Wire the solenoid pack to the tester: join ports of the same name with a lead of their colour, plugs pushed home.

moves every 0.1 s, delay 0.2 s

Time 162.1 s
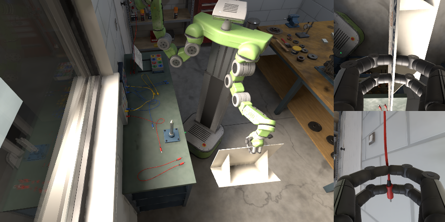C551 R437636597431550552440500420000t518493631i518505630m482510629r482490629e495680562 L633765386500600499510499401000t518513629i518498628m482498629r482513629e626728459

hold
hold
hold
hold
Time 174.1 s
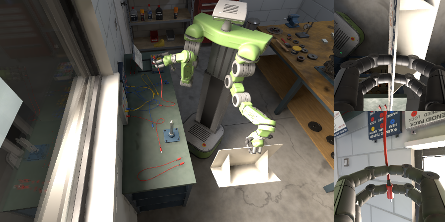C551 R474701526415540533464500407000t518493631i518505630m482510629r482490629e538749532 L634765386500600499510499401000t518513629i518498628m482498629r482513629e626729459

R471551535496494488500
R471552534496491487500e513515533
R471552532496490486500e517507527
R471552531496489484500
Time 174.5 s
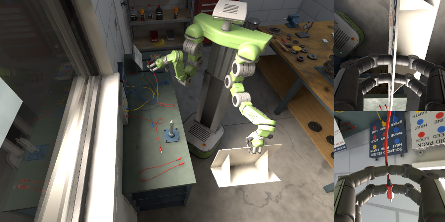C551 R462722539421556524471500404000t518493631i518505630m482510629r482490629e538758546 L634765386500600499510499401000t518513629i518498628m482498629r482513629e626729459

R469553530496488482500
R465551529496488479500
R463550528497488476500
R461548527499488474500
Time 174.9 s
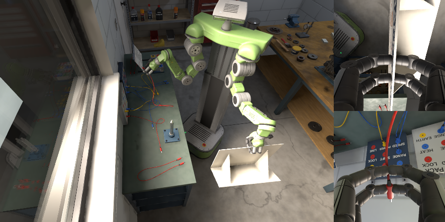C551 R451745551434575509487500401000t518493631i518505631m482510629r482490629e536759551 L634765386500600499510499401000t518513629i518498628m482498629r482513629e626729459

R461547526500488473500
R463544523500490474500
R466540520501492477500
R471535515502493481500e457479507
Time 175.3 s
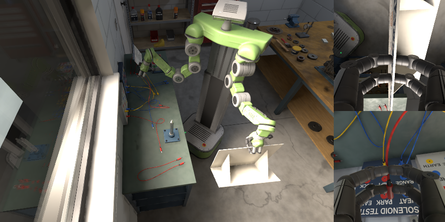C551 R436766561465594499503500400000t518493631i518505631m482510629r482490629e516752555 L633765386500600499510499401000t518513629i518498628m482498629r482513629e626728459

R476529512502494485500e464482505
R483523508502496489500e473488503
R488517506501497493500e480493502
R492510503e490496500
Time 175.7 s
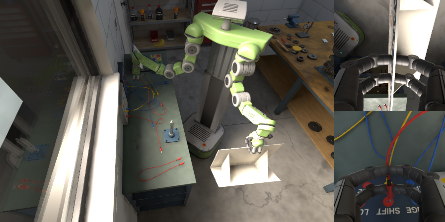C551 R426780566492600498512499401000t518493631i518505631m482510629r482490629e502745558 L633765386500600499510499401000t518513629i518498628m482498629r482513629e626728459

R496505501
R499502500
hold
hold
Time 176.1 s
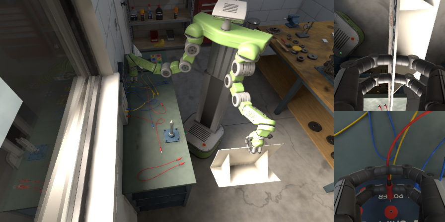C551 R423785567496600498514499401000t518493631i518505631m482510629r482490629e499744558 L633765386500600499510499401000t518513629i518498628m482498629r482513629e626728459

hold
hold
R500499500
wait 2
R501499500
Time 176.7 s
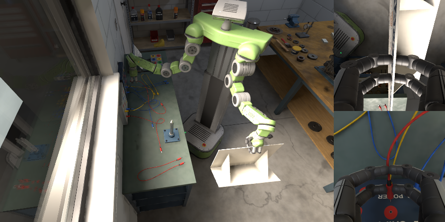C551 R423785567496600499514499401000t518493631i518505631m482510629r482490629e499744558 L633765386500600499510499401000t518513629i518498628m482498629r482513629e626728459

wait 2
R496499500500501500500
R492499499501502500500
R489499498501503500500
R489499498500503501500
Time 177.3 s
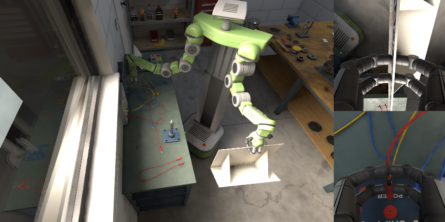C551 R422784567496600499513499401000t518493631i518505631m482510629r482490629e497743558 L633765386500600499510499401000t518513629i518498628m482498629r482513629e626728459

R491499499
R494500500
R495499500
R495499500 Lt500489492i500516486m500517485r500483490
